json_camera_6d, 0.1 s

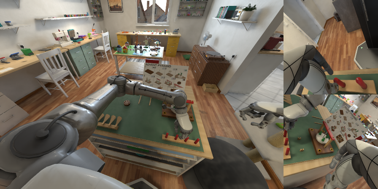R 523 134 463, 0 75 66, -51 -57 65, 6, tips 17 35 123, 18 67 124, 7 47 80, -11 44 71. L 221 237 569, 0 75 66, -32 -63 71, 12, tips 15 -31 134, 16 -71 136, 6 -47 81, -11 -43 72. Base. Camera 648, 0 -75 -66
{"right": {"position": [0.523, 0.134, 0.463], "rotation": [-0.858, 0.339, -0.386, -0.513, -0.565, 0.646], "gripper": 0.006, "thumb": [0.017, 0.035, 0.123], "index": [0.018, 0.067, 0.124], "middle": [0.007, 0.047, 0.080], "ring": [-0.011, 0.044, 0.071]}, "left": {"position": [0.221, 0.237, 0.569], "rotation": [-0.948, 0.211, -0.237, -0.317, -0.627, 0.712], "gripper": 0.012, "thumb": [0.015, -0.031, 0.134], "index": [0.016, -0.071, 0.136], "middle": [0.006, -0.047, 0.081], "ring": [-0.011, -0.043, 0.072]}, "base": [0.000, 0.000, 0.000]}

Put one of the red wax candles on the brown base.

{"right": {"position": [0.523, 0.134, 0.463], "rotation": [-0.858, 0.339, -0.386, -0.514, -0.565, 0.645], "gripper": 0.006, "thumb": [0.017, 0.035, 0.123], "index": [0.018, 0.066, 0.124], "middle": [0.007, 0.047, 0.080], "ring": [-0.011, 0.044, 0.071]}, "left": {"position": [0.220, 0.252, 0.582], "rotation": [-0.946, 0.220, -0.238, -0.324, -0.623, 0.712], "gripper": 0.013, "thumb": [0.015, -0.030, 0.134], "index": [0.017, -0.071, 0.136], "middle": [0.006, -0.047, 0.081], "ring": [-0.011, -0.043, 0.072]}, "base": [0.000, 0.000, 0.000]}
